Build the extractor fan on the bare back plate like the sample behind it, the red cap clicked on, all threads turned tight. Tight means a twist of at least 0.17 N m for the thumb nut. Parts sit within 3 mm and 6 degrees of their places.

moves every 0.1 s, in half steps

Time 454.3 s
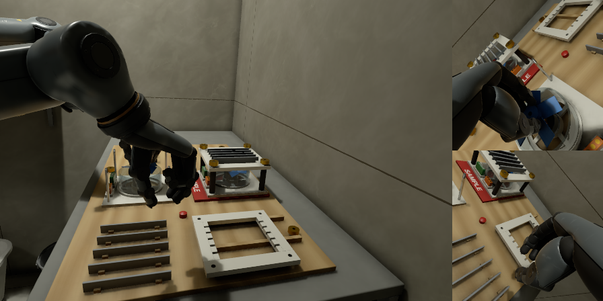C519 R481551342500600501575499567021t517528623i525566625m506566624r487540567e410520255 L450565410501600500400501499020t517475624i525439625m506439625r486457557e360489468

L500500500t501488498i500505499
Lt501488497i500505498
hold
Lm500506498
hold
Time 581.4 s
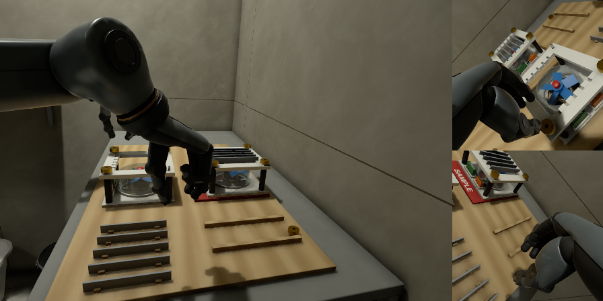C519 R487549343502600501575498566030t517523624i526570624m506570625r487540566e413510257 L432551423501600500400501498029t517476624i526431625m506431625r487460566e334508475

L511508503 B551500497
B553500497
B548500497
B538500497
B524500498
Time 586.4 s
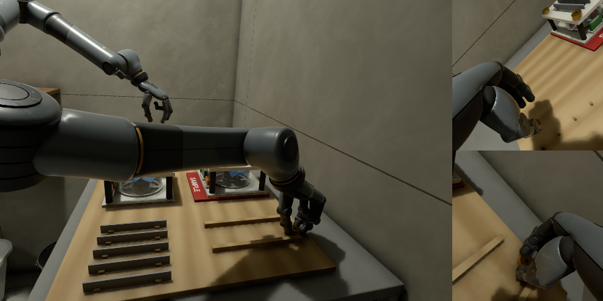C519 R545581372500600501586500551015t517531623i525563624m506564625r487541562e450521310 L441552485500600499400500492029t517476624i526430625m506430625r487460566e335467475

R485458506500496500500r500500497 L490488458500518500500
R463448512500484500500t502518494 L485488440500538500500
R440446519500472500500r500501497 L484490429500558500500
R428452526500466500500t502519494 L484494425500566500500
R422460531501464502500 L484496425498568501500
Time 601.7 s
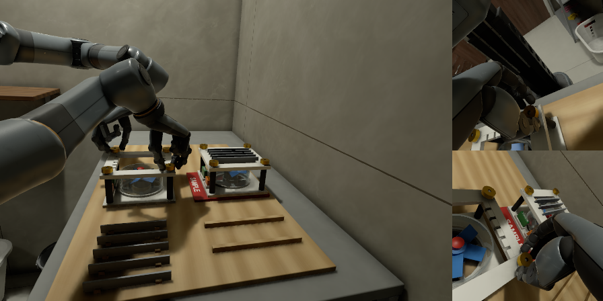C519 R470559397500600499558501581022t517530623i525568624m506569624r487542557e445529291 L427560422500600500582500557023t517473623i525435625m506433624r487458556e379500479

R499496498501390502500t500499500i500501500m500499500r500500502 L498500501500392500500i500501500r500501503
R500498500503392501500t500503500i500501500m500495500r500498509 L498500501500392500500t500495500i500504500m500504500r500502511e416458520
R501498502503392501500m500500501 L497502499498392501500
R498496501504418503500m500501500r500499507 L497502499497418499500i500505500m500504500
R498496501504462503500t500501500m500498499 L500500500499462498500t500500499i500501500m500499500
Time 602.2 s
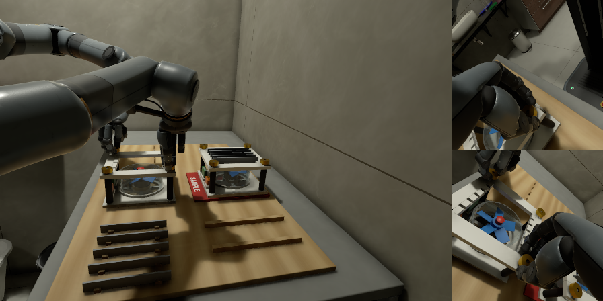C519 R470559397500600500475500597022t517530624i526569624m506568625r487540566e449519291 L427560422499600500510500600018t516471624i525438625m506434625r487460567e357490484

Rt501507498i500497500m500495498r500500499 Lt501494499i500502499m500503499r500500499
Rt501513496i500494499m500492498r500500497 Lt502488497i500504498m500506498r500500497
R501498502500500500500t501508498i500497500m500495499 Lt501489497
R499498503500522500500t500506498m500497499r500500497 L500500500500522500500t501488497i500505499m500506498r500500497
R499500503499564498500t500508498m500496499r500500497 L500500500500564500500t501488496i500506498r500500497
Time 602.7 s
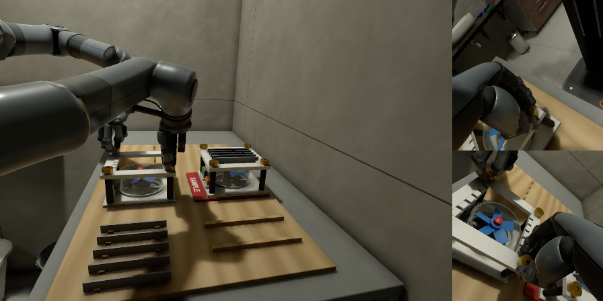C519 R470559397500600500487500599018t517532623i525566624m506566625r487540563e449520291 L427560422500600500522500598016t517469623i525438624m506435624r487460564e358491484

R500500500499594498500t500507498 L500500500500592500500t501487496i499507498m500507497r500500497e580540490
R498500501500604500500t500508498i500499499m500495498r500500497e485534488 L502500499500604500500t501486496m500508497r500500497
R498500501502606499500t500504499i500499500m500497499r500500499 L501498497501606502500t500492498i500504499m500504499r500500499
R498500501501608497500t500499500i500499500m500499500r500500501 L501500497503608501500t500499500i500500501m500500501r500500501
R500498500501588497500t500498500i500501500m500501500 L499500498503590501500t499501500i500499500m500498500r500500502
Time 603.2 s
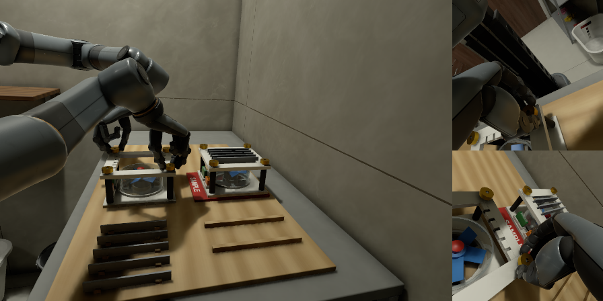C519 R470559398500600500574500567019t517532623i525566624m506567625r487540561e446528291 L427560423500600500593500537017t518470623i525438625m506435625r487460561e380501479

R500498500499548498500t500498500i500502500m500501500 L499498498503548501500t499501500i500498500m500498500
R499500498497496499500t500498500i500503500m500502499 L498498496500496500500t499502500i500497500m500497500
R499498498498440501500 L497498499500440500500i500497500e465484516
R499498498501404502500t500498500i500500501r500500501 L497498499500404500500t500501500
R499496498501394502500t500497500i500498500m500499500r500500502 L497498499500396500500
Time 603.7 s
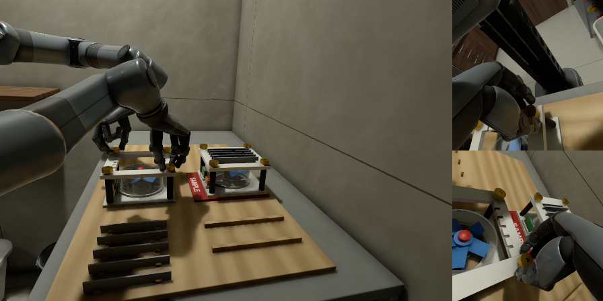C519 R470559398500600499553500585023t517529623i526569625m506569624r487540562e446526289 L427560422499600500579500562023t517473624i525435625m506433625r487460562e376500480

R501498497501394502500t500503500i500497500m500496500r500500505 L498500501500396500500t499499500i500505500m500505500r500500504
R502500499501396502500i499494499m500498500 L498502501499394498500e412452516
R500500500504410503500t500503500i500495500m500501500 L498502501499408498500t499499500m500506500
R498498501504450503500t500503500i500501500 L498500501497450499500t500498500i500501500m500501500
R500498500501484502500i500500499m500497499 L501500502499484498500t501493499i500503499m500504498r500500499
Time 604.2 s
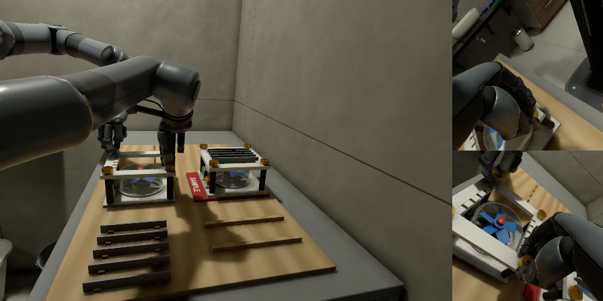C519 R470559397500600501474499597020t517530624i525565625m506569625r487540567e449518291 L426560422499600500509500600019t517472624i525439625m506435626r487460566e357490484

R503500501500498500500t501509498i500497499m500493499r500500497 Lt501487497i500505498m500506497r500500497
Rt501514495i499493498m500491497 Lt501487497i500506498m500507497
R500500500500500500500t501509497i500496499m500496498r500500498 Lt501486496i499507498m500508497r500500497
R501500502500498500500t500501500i500501500m500501500r500500502 Lr500500497
R501500502500496500500t499498500i500503500m500502500
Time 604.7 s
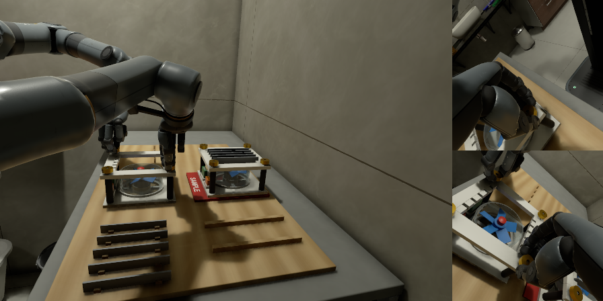C519 R470559397500600501473499596018t517531623i525564624m506567624r487540565e449518291 L427560422500600500508500600016t517470623i525439625m506436625r487460562e356490484

Rt499497500i500504500m500503500 Lr500500497
Rt499497500i500504500m500504500 Li499507497r500500497
Rt500497500i500504500m500504500
Rt500497500m500502500
Rt500496500m500499500 Lr500499498
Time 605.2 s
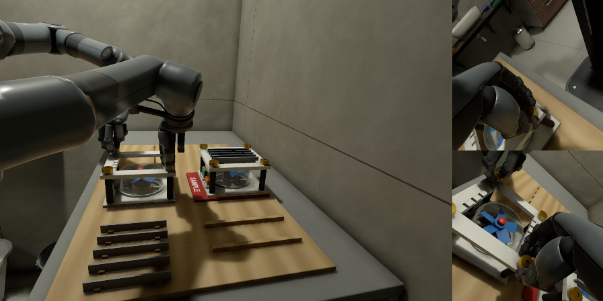C519 R470559398500600501472499596026t517527623i526569624m506572624r487540567e450518292 L427560422500600500508500600016t517470623i525439624m506436625r487460559e356490484

Ri500500501
R505498502i500500501
R506498504t500504500i500499501m500497500 Lr500498499
R504502503500502500500i500496500m500496500
R501504502500504500500i500495500m500496500
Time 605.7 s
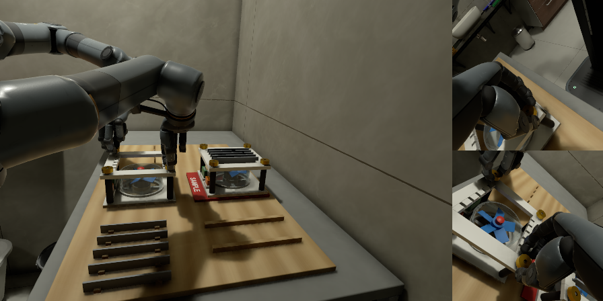C519 R471559398500600501473499596023t517528623i525567625m506567624r487540567e450518292 L427560422500600500508500600016t517470623i525439624m506436625r486457556e356490484

R500502500t500504500i500495500m500496500
Rt500499500i500495500m500496500
Ri500499500m500496500
Rm500496501
Rm500496500
Rt500502500i500498500m500500499
Rt501507499i500495499m500498498r500500499
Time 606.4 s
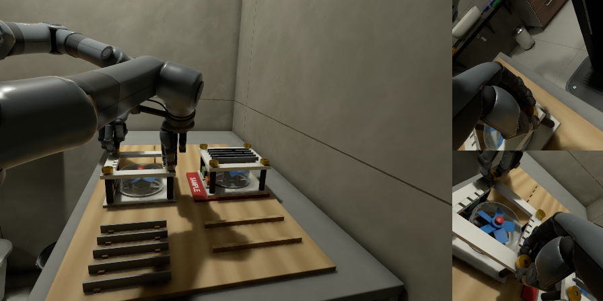C519 R471559398500600501474499596020t517527624i525564625m506562625r487540567e450518292 L427560422500600500508500600016t517470623i525439624m506436625r486457556e356490484

R502500499500502500500t501509498i500494498m500497498r500500497 L502500499500502500500
R502500499500532500500t501509497 L502500499500530500500
R500502500499572498500t501510497i500494498m500496498r500500497e483530471 L503500501500572500500
R500500500499596498500r500500497e477548478 L502500499501596502500
R498500501500604500500i499493499m500496499 L502500499501604502500t500487496m500507497e589536481
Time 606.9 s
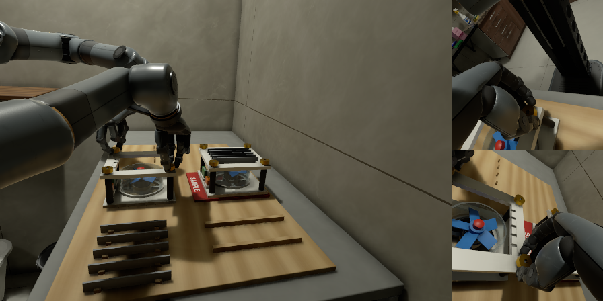C519 R471559398500600500529500596016t516529623i525563624m506562624r487540562e447524288 L427561423500600500559500580016t517470623i525440624m506436625r486457556e367497483

R498500501499606498500t501505499i500497499m500498499r500500499 L502500499501608502500t500494498i500503499m500503499
R498500501501606497500t500499500i500501500m500500501r500500502 L501500497502608499500t500499500i500499500m500499500
R498500501501582497500m500501500 L501498497502582499500t500501500m500498500
R498498501499540498500t500498500i500502500m500502500 L499498498501540502500i500498500m500497500
R498498501500482500500i500502500m500502500 L499498498501484502500t500502500i500498500m500497500
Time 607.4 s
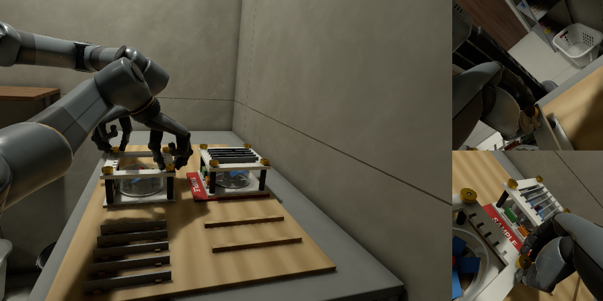C519 R471559398500600500581500558021t516527623i525565625m506564624r487540564e445532295 L427560422499600500596500527020t517472624i525437624m506434625r486457556e383502477

R498498501498428501500 L499498498500430500500t500502500i500497500m500497500e458478519
R499498498499398503500m500501500 L497498499500400500500t500502500
R501498497501392502500t501500500i500499500r500500503 L497498499500392500500t500499500m500501500r500501502
R502500499503392501500t501504501i500495500 L498502501500390500500t500494500i500499500m500505500r500503510
R503498501503394501500 L498502501499392498500
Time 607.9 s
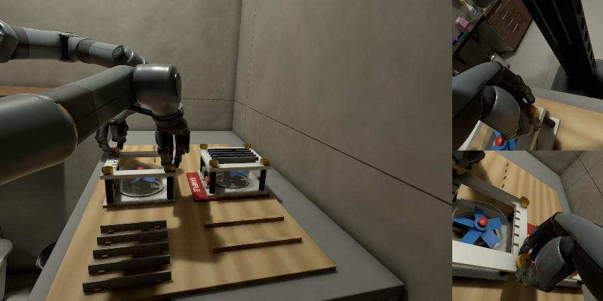C519 R471559398501600499511500599021t517527623i525565625m506565624r487540566e447522288 L427560422499600501544500590022t517472624i525435624m506433625r487459559e366495483

R500498500502418504500i500501500 L497502499499420498500m500506500
R497498499502460504500t500501499i500498499 L497500499497462499500m500501499
R500498500t501508498i500495499m500497500r500500499 L499500498t501492498i500503500m500505498r500499499
Rt501513496i499492498m500495498r500500497 Lt502486496i500506499m500507497r500500497
Rt501516496i499491498m500493498 Lt501488496i500504499m500505498
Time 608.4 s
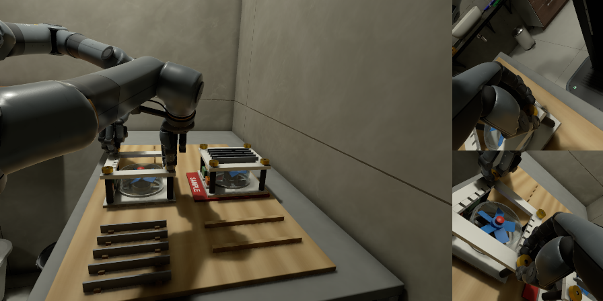C519 R471559398500600501474499597017t517530624i525563625m506564624r487540566e449519293 L427561422499600500508500600018t517470624i525436624m506436625r487460565e356490484

Rr500500497 Lt501487496i500503499m500506498r500500497
R500498500502506499500t502516495r500500497 L499500498500508500500t501486495i500504498m500507497r500500497
R500500500499542498500r500500497 L501500497500544500500t501487496i500504499m500506497e539516498
R500500500497582499500r500500497e486516469 L502498499502582499500t501485496i500505499m500507497r500500497
R500500500500598500500r500500497 L502498499503598501500
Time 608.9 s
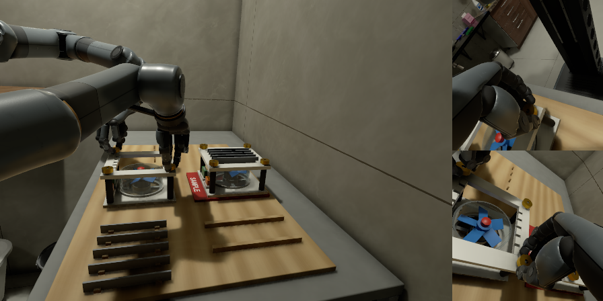C519 R471559398500600499515501599015t516531623i525563625m506563624r487540560e448521289 L427561423500600500548500588017t517469623i525436624m506436624r487460560e364494483

R500500500502602499500t502513496i499493498 L501500497501602502500t501488497i500504499m500506498r500500498
R498500501501604497500t501505499i500497499m500498499r500500501 L501498497501604502500t500495498i500501499m500503499r500500501
R498498501499604498500t500499500i500501500m500501500 L499498498501604502500t500500499i500499500m500499500
R500498500499572498500t500499500m500501500 L498500496500574500500t500501500i500499500
R500500500499528498500t500498500i500502500m500501500 L499498498502530499500t500501500i500498500m500497500
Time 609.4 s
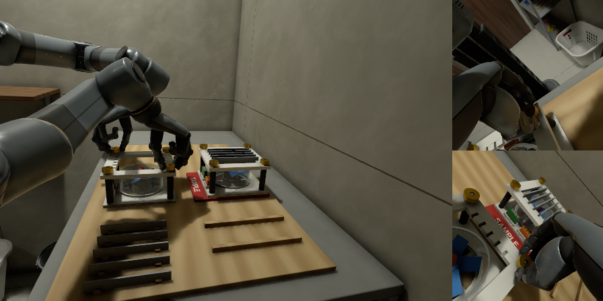C519 R471559398500600500581500559019t516529624i525564625m506564624r487540561e445530295 L428561422500600500596500528020t518471623i525435624m506436624r487460560e383502477

R499498498500472500500t500498500i500502500m500502500 L497498499502472499500t500501500i500498500m500497500
R499496498500422500500t500497500i500503500m500504500 L497496499500422500500i500498500e451478523
R499496498500398500500 L498496501500400500500i500500501
R502498499501394502500t501502500i500497499m500499500r500500505 L498498501500396500500t499499500i500499501m500501500r500500505
R502498499501394502500t501506500i499494499m500496500r500500506 L498500501498394501500t499495500i500503500m500505500r500500506
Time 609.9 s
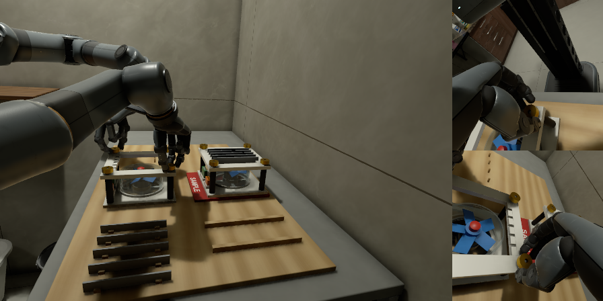C519 R471559398500600499518501598023t516527624i525566625m506567624r487540563e447523288 L427560422499600501551500586023t517473624i525433625m506433624r487460563e370498482

R502500499501396502500 L498502501497394499500i500505500
R501498502504424503500t500505500i500501500m500495500 L497502499499424498500t500501500m500505500
R500496500504464503500t500503499i500499499m500499499 L497500499499466498500t500501500i500505500m500499500
Rt500510497i500496499m500497499r500500498 Lt501495499i500501500m500503499
Rt501515495i499493498m500495497r500500497 Lt501488497i500503498m500505497r500500498
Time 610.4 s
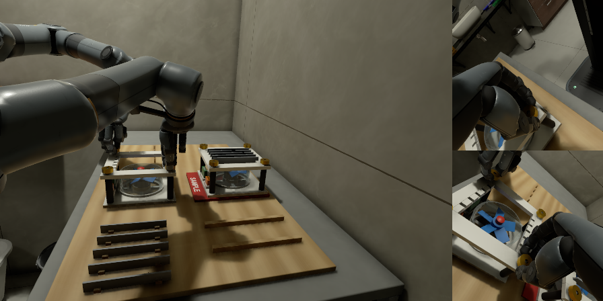C519 R471559398500600501474499597017t517531623i525564624m506565625r487540566e450519292 L427560422500600500508500600018t517471624i525438625m506436625r487460566e356491484

Rt500510497i500495499m500495498 Lt501484496i500504498m500507497r500500497
Rt500510497r500500497 Lt501489497m500506498
R501498502500510500500t500513496i500494499m500494498r500500497 L502500499500510500500r500500497
R501500502499546498500t501515495 L502500499501546502500r500500497
R498500501499584498500r500500497e481534472 L502500499501584502500t501488497i500505499m500507498
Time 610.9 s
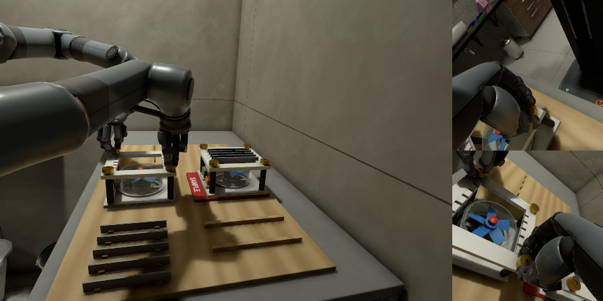C519 R471559398500600500489500599016t517531623i525563624m506564624r487540562e449520290 L427561422500600500524500597016t517469623i525438624m506436625r487460562e360493484

R500500500500600500500i500494498m500493497e477552485 L502500499500600500500t500489497r500500497
R500500500500604500500t501511497i500495499m500494498 L502500499500606500500t500491498i500504499m500505498
R498500501499608498500t500504499i500498499m500498499r500500501 L502500499503608501500t500497499i500501499m500501499r500500501e585530472
R501500502501602497500t500499500i500501500m500501500 L501500497503602501500t499500500i500499500m500499500
R500498500501564497500t500498500i500501500m500501500 L499500498501564502500t500501500i500498500m500498500
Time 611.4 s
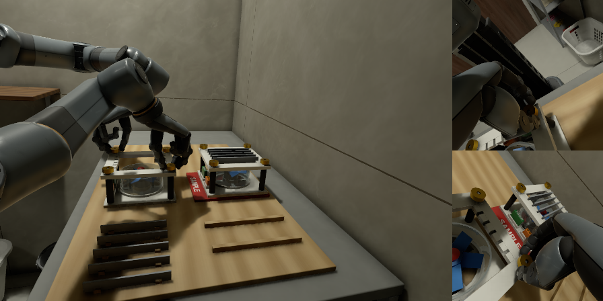C519 R471559399500600501579500561018t516530623i525564624m506566625r487540561e445531294 L427561422500600500595500530018t518471624i525437624m506436624r487460561e382503478

R499498498499520498500t500498500i500502500m500502500r500500501 L499500498501518502500t499502500i500498500m500497500
R499498498498460501500t500498500i500502500m500502500 L499498498502460499500t499502500i500497500m500497500
R499498498498414501500i500502500m500502500 L497496499502416499500
R501496497500394500500i500502500 L497498499500394500500t500502499i500498500e422468531
R500498500501390502500t501502500i500497500m500497500r500500505 L497500499497392499500t500496500i500502500m500503500r500500505
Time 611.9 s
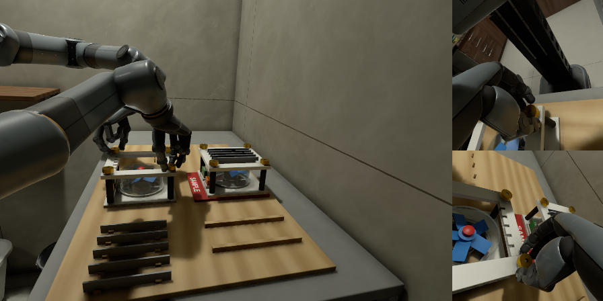C519 R471559398501600499533501595023t516528623i525567625m506568625r487540561e446527289 L427560422499600501563500578024t517474623i525434624m506433625r487460562e373500481

R502500499502392504500t501504500i500499500m500495500 L498500501497394499500t500499500i500504500m500505500
R502500499504400503500i500501500m500495500 L498502501499400498500t499500500m500505500
R498498501505434502500t500504500i500501500m500501500r500500502 L500502500499434498500t500501500i500504500m500505500
R498496501t500504499i500497499m500498499 L500500500t500497499i500499500m500502499
R501498502501496502500t500510497i499493499m500496498r500500498 L501500502500496500500t501490498i500502499m500504498r500500498
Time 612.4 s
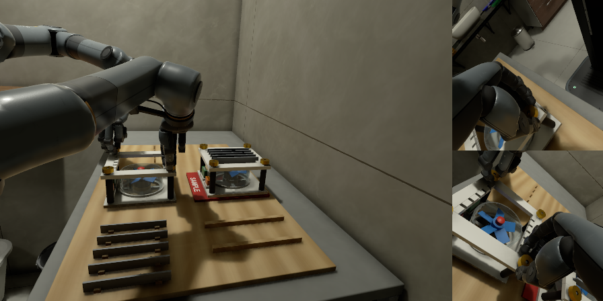C519 R471559398500600501474499597019t517530624i525565624m506566625r487540567e449521292 L427560422500600500509500600019t517472623i525437624m506437625r487460566e356492484

Rt501515495i499491498m500492497r500500497 Lt501485496i500505498m500506497r500500497
Lt501489498i500505499m500505498
Rt501515495r500500497 Lr500500497
Rm500493498r500500497 Lr500500497
R501500502499524498500 L500500500500522500500
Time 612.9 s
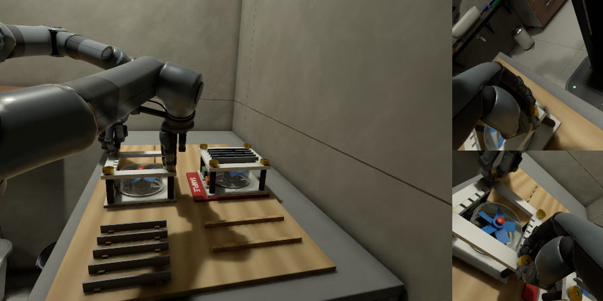C519 R471559398500600501476499597016t517531623i525563624m506564624r487540562e449521292 L427560422500600500511500599017t517470623i525437625m506437625r487460562e356492484

R501500502497564499500r500500497 L500500500500562500500r500500497e556530496
R500500500499592498500e485520472 L500500500500594500500
R500500500499604498500 L502500499501604502500t501490497i500506498m500506498r500499497
R502500499499606498500t501508498i500497499m500496498 L502500499501604502500t500494499i500503499m500503499r500500499
R502500499499608498500t500501500i500499500m500499500r500500501 L499500498501606502500t500499500i500501500m500501500r500500501e579528471
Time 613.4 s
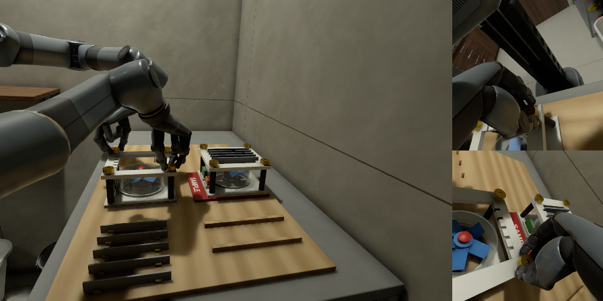C519 R471559399500600499561501579016t517532623i525564624m506565625r487540559e446526289 L427561422500600500585501553017t517470624i525438624m506437625r487459559e376502480

R502498499501590497500t500499500i500501500m500501500 L499500498502588499500t500501500i500499500m500499500
R501500497501548497500t500498500i500501500m500501500 L499500498502546499500t500501500i500498500m500498500r500500502e529496487
R499498498500494500500t500498500i500502500m500502500 L499500498503494501500t500502500i500497500m500497500e503476501
R499498498498438501500t500498500 L499496498500438500500t500502500i500496500m500496500e464468518
R499498498501404502500 L498496501499404498500t500502499
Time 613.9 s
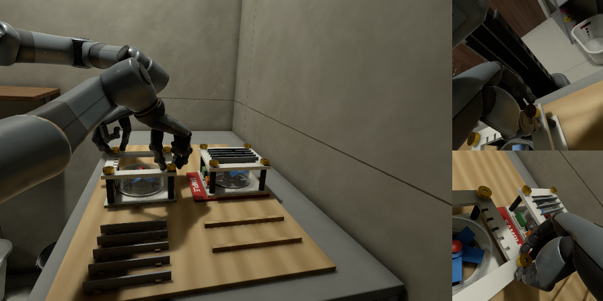C519 R471559398500600499562501579022t517529623i525567625m506568625r487540560e446528292 L427560422500600501585500553024t517474624i525434624m506433625r487459561e381499479

R499496498501394502500 L496498502500396500500
R500496500503394501500t500503501i500499500m500494500r500500506 L497500499498394501500t500494500i500504500m500505500r500500506
R500498500504396503500m500498500 L497502499497394499500t500495500
R500498500504408503500t500504500m500499499 L498502501499408498500m500505500r500500505
R498498501503446501500t500505500 L499500498499448498500t500499500i500499500m500501500
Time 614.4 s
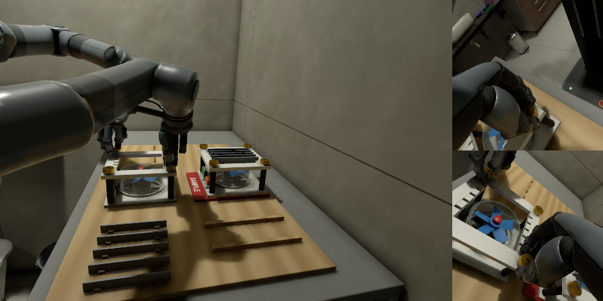C519 R471559398500600500476500597020t517530624i525567625m506567625r487540566e449519291 L427561422499600500512500599019t517471624i525436625m506435625r487459567e358491483

Rt500504499i500497500m500495499 Lt501493498i500502499m500504498r500500499
Rt501510497i500495499m500492498r500500498 Lt501488497i500505499m500507497r500500497
Rt501511497i500495499r500500497 L500500500t501489497m500506498
Rt501508498i500498499m500494498 Li500503499m500505498r500500497
R500498500501502502500t501510497i500498499m500494498r500500497 Li500504499r500500497
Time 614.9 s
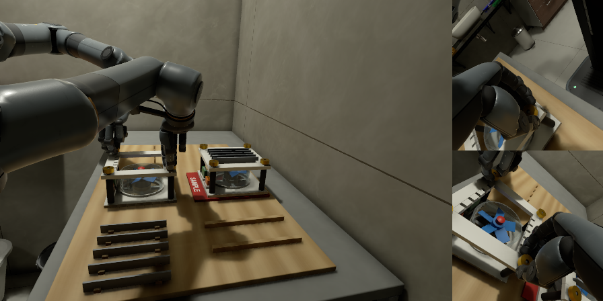C519 R471559398500600501474499596017t517531624i525564624m506565625r487540564e450519292 L427561422500600500509500600017t517470623i525437624m506436625r487459563e356490483

R500500500500532500500t501511497i500497499m500493498r500500497 L500500500500530500500
R498500501497572499500e485524472 L500500500501572502500r500500497
R498500501499596498500t501512496r500500497e477550481 L502498499501596502500r500500497
R500500500499604498500i500496499m500492497 L502500499501604502500t500490497
R498498501501608497500t500506499i500498500m500496499r500500499 L501500497500608500500t500495499i500502499m500503499r500499500
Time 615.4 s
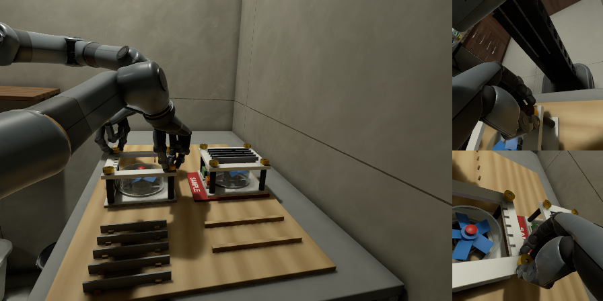C519 R471559398500600499547501588016t517532623i525564624m506565625r487541559e446527289 L427561422500600500574500567017t517470623i525437624m506437624r487459559e372499481

R500500500501608497500t500499500i500499500m500501500r500500502 L501498497502608499500t500499500i500499500m500499500r500500502e576524472
R500498500501582497500t500498500i500501500r500500502 L499498498503582501500t500501500
R499498498499538498500t500498500i500502500m500502500 L499498498503538501500t500501500i500498500m500498500
R501498497500482500500t500498500i500502500m500502500 L498498496500482500500t499502500i500498500m500497500
R499498498501430502500t500497500i500503500m500503500 L498498496500430500500i500497500m500497500
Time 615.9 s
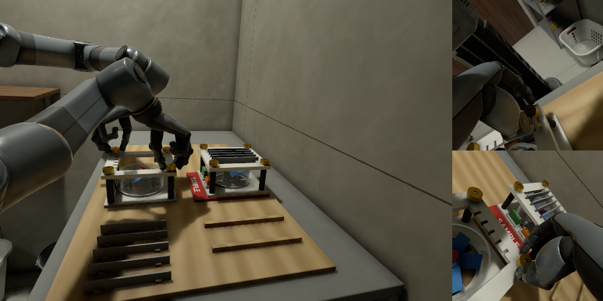C519 R471559398500600500573500569022t517529624i525567625m506568625r487541561e445532294 L427560422500600500592500540023t517473624i525435624m506434624r487459561e382502478

R499498498501400502500 L497498499500400500500t499501499e431472528
R499496498501390502500t500501500i500499500m500498499r500500502 L498498501500392500500t500498499i500499500m500501500r500500503
R502496499501392502500t500505500i500495500m500493499r500500506 L498500501500392500500t500494500i500504500m500505500r500500506
R503498501503394501500r500500505 L498502501499394498500t500496500
R499498503504418503500t500505500i500501500m500500499 L498502501497418499500t500501500i500504500m500505500r500500503
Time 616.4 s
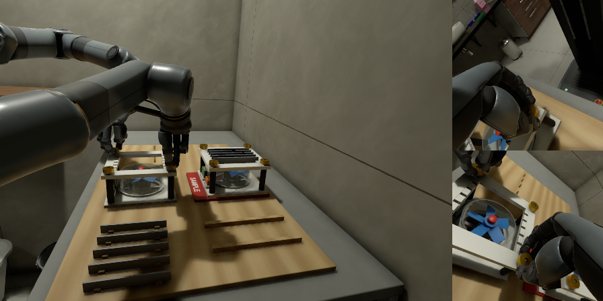C519 R471559398501600500483500599018t517531624i525566625m506565625r487540566e449522290 L427561422499600500518500598019t517471624i525436625m506436625r487459567e361493483

R496498500504460503500t500501500i500499500m500499500 L497500499497462499500m500501500
R497498499t501507498i500497499m500497499r500500499 Lt501494499m500504499r500500499
Rt502512496i499493498m500492498r500500497 Lt501487497i500504499m500506497r500500497
Rt501509497i500495499m500494498
Rt501507498i500498500r500500497 Li500504498m500506497r500500497
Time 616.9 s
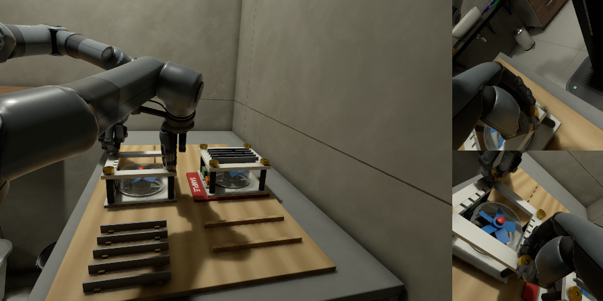C519 R471559398500600501473499596016t517531623i525563624m506565625r487541564e449521293 L427561422500600500509500600016t517470623i525438624m506436625r487459564e356491484

Rt501509498i500498500m500494498r500500497 Li500505498r500500497
Rt501511497i500497499 Lt501489498m500507498r500500497
R498500501r500500497 Lt501489497r500500497
Rt501512497m500493498r500500497 Lr500500497
Lm500507497
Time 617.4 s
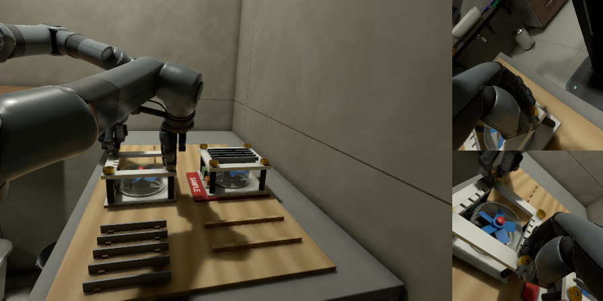C519 R471559398500600501474499596016t517531624i525562624m506565625r487541559e449521293 L427561422500600500509500600016t517470623i525438624m506436625r487459560e356491484

Rt501513496i500497499m500493497r500501497 Lr500499497
R500500500500508500500t501512497m500493498 L500500500500506500500
R500500500497544499500t502513496 L500500500500542500500
R500500500497582499500t501512497r500501499 L500500500501582502500t501488497r500499499e575534493
R500500500500600500500t501512496m500493497e484524477 L502500499501600502500
